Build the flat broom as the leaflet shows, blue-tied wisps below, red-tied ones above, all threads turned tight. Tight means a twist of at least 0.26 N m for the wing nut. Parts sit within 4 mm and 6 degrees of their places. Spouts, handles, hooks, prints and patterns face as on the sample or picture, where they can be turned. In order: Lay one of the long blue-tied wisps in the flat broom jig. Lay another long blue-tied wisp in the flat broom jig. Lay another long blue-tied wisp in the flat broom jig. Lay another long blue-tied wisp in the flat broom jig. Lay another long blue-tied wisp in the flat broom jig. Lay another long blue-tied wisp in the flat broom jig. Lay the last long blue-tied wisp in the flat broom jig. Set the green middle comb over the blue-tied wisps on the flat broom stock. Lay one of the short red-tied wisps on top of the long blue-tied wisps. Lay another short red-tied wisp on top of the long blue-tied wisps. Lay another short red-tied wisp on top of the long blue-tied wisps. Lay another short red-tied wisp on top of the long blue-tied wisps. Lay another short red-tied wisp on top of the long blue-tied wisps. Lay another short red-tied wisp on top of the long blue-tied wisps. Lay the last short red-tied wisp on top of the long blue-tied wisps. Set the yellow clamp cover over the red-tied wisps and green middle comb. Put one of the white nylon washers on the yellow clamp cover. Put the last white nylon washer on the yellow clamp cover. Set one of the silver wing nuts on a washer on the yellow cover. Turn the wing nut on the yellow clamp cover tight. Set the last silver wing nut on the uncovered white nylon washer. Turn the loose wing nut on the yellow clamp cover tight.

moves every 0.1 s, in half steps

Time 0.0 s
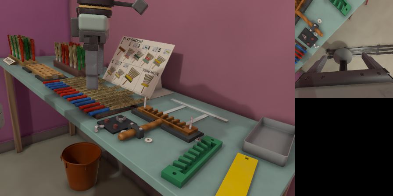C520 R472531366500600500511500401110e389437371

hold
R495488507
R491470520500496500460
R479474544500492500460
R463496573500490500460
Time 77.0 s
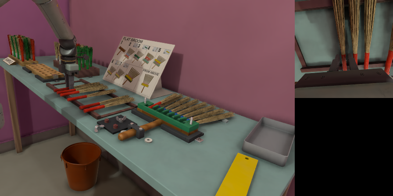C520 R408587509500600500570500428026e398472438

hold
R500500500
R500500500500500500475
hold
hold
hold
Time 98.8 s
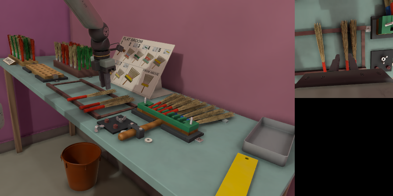C520 R456570476511599511570500428026e413456409

R402504532
R404512530502500498500
R411520527
R435528521
R462530512
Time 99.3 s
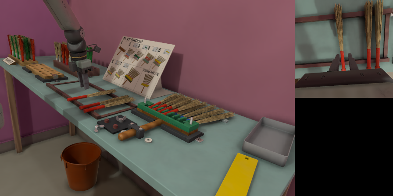C520 R433575483512599512570500428026e401454415

R485520505
hold
hold
hold
R500512502
R500526502
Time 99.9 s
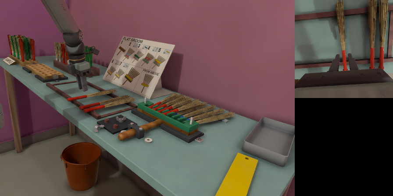C520 R432578483512599512570500428026e401455418

R503534504
R503536504
R504530501
R502522502
R500512502
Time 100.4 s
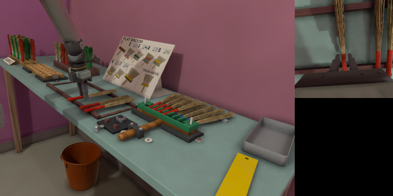C520 R433586484512599512570500428026e403459422

hold
hold
R502500500502500500475
hold
hold
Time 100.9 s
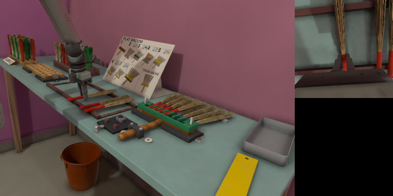C520 R433587484512598512570500428013e404460423

hold
R498496500
R498476500
R504454499
R521434492
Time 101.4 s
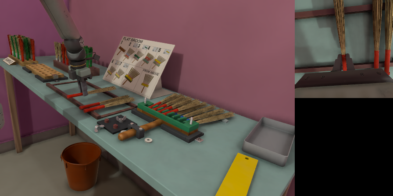C520 R433582484512598513570500428013e403457420

R544426485
R567442477500502500500
R584468470
R594488466500502500500
R597496464
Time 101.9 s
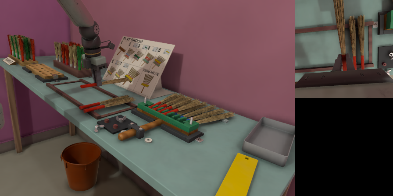C520 R453569477512598512569500427013e409454410

R597500464500502500500
R598502466
R596502466500502498500
R596500466500502498500
R596498466
